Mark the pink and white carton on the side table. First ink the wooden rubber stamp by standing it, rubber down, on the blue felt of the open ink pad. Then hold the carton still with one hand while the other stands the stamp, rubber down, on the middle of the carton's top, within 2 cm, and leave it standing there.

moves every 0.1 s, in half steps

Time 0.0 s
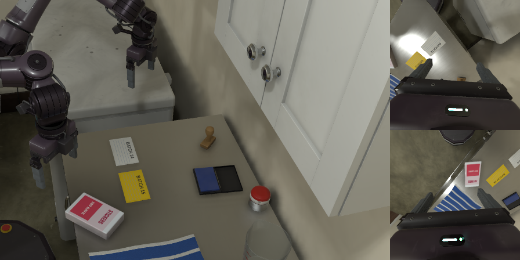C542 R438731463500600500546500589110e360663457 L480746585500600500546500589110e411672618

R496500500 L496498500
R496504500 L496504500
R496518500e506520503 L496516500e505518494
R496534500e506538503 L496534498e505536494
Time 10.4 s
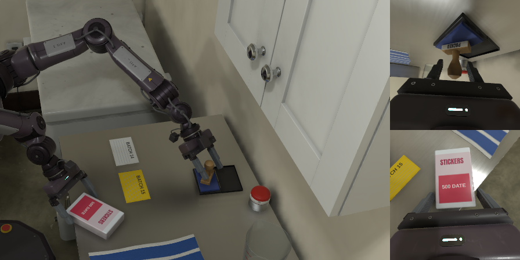C542 R447800489554579471453500412099e377691468 L542789524555567450568500574051e443719600

hold
hold
hold
hold
R498498498500500500495 L498488500500500500494
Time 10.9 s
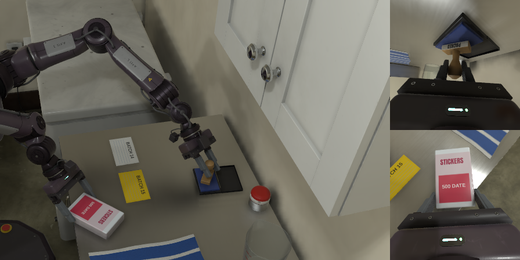C542 R446800489554579471453500412089e377691468 L542789524554567450568500574031e443719600

L496472500
L485452492500506498500
R496498500 L468436483500518498500
L443440470500532500500
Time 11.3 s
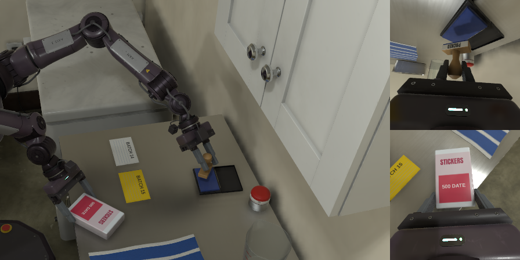C542 R447800489554579471453500412089e377691468 L538779522550566445574500567030e441715602

L416460455500542502500
L399480447500550500500
L393492445500556500500
L391498446500558500500
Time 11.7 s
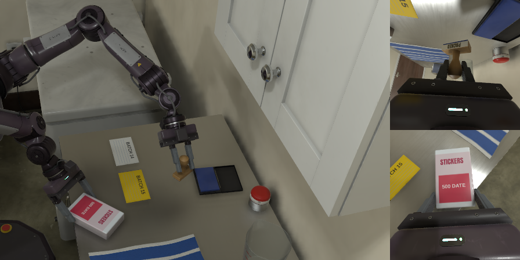C542 R446800489554579471453500412089e377691468 L517775511526567430594500534030e438712606

L393500447500558500500
L393500449500560500500
L393498449500560500500
L393498451500560500500
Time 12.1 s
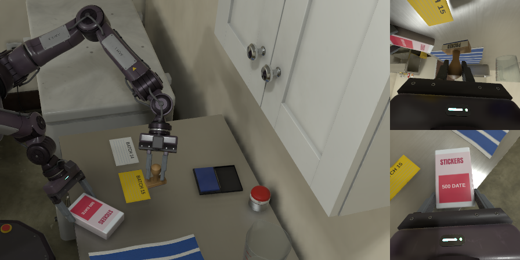C542 R446800489554579471453500412089e377691468 L494775499493567426599499490030e438710604

L390500452500558502500
L392500453500556502500
L392498453500554500500
L394498453500546500500
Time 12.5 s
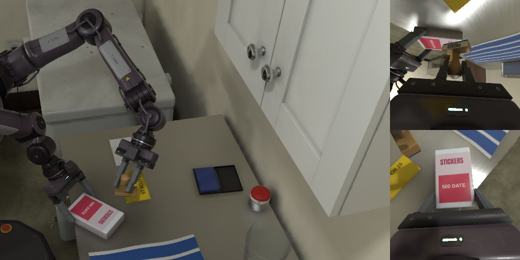C542 R446800489554579471453500412089e377691468 L471775489463567435587500450030e440708595

L396502455500534500500
L410512460500522500500
L429524466500510500500
L452532477e512518485
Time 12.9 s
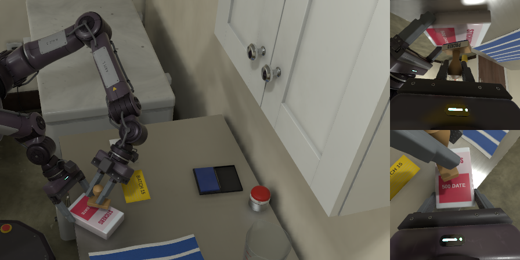C542 R446800489554579471453500412089e377691468 L453779481454567441579500439030e441707589

L475532489e513522491
L490526497e511520493
L496520500e507514493
L498512500e505510492
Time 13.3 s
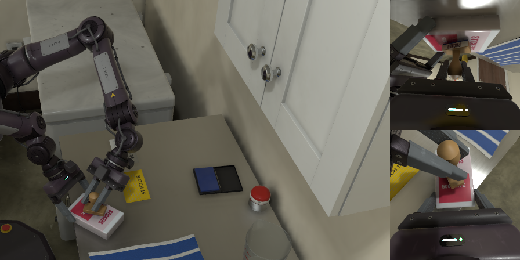C542 R447800489554579471453500412089e377691468 L452785480454567441579500439030e443711588

Le505508494
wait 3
L498502500500500498536
hold
hold
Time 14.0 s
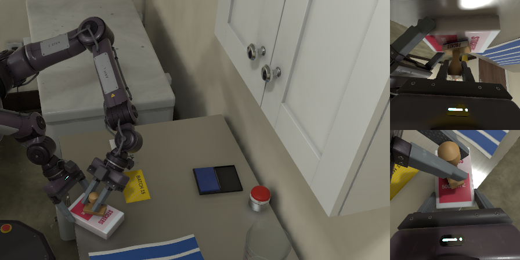C542 R447800489554579471453500412089e377691468 L452785480455567441579500439030e443711588

hold
hold
hold
hold
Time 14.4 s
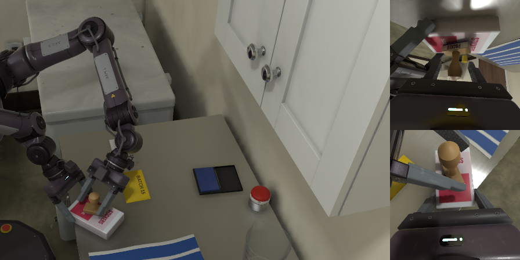C542 R446800489554579471453500412089e377691468 L452786480455567441579500439066e443711588

hold
L500490502
L503474508
L514456520
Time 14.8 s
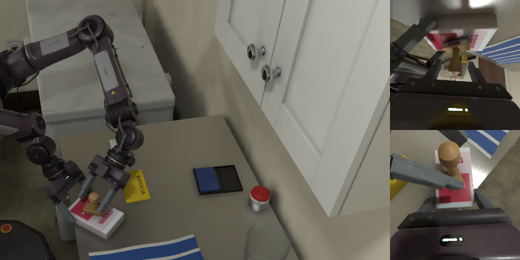C542 R446800489554579471453500412089e377691468 L453782481455567441579500439066e442710589

L525438535
L535432550
L543438565
R496498500500502498521 L545454569
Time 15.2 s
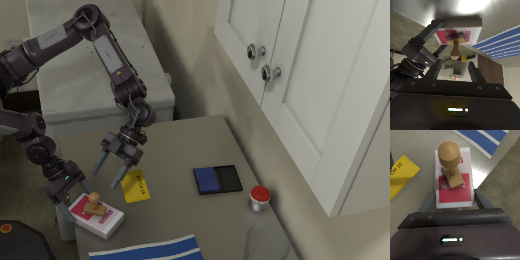C542 R446800489554579471453500412089e377691468 L462769494455567441579499439066e438706597

L542472563
R496498500500500500500 L533486550
L523494535
R494492501 L514496522
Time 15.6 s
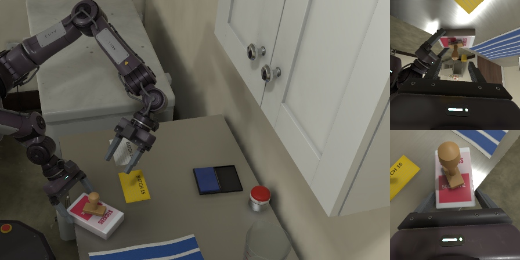C542 R446799489554579470452500412107e377691468 L469766504455567441579499439066e436704601

R487482505
R475468509
R464454516
R458442522
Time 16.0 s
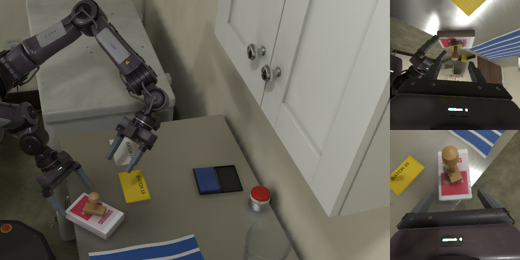C542 R441792492554579471453500412110e373687467 L469766504455567441579500439066e436704602

R453434523
R456438521e456468497
R462446518e462474500
R470460515e472482499
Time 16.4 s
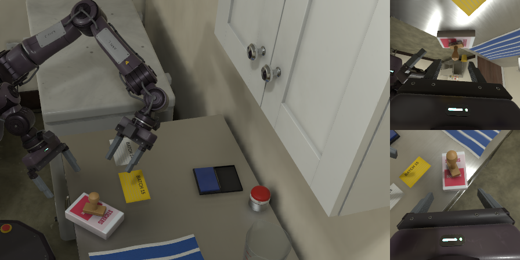C542 R432779497555579471453500412110e363680467 L469766504455567441579500439066e436704602

R479472510
R487482505
hold
R496498500
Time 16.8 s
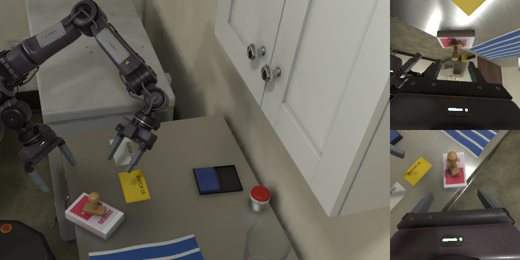C542 R430776498554579470452500412110e360679467 L469766504455567441579500439066e436704601

hold
hold
hold
hold
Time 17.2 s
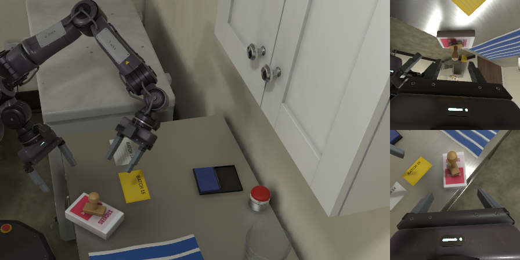C542 R430776498554579470452500412110e360679467 L469766504455567441579500439066e436704602

hold
hold
hold
hold
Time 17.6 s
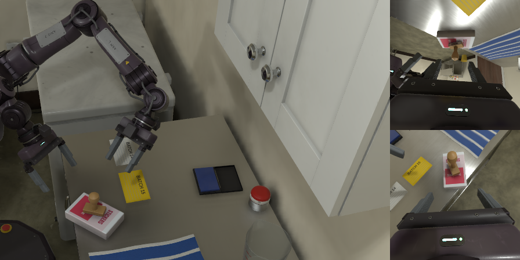C542 R430776498554579470452500412110e360679467 L469766504455567441579500439066e436704602

done
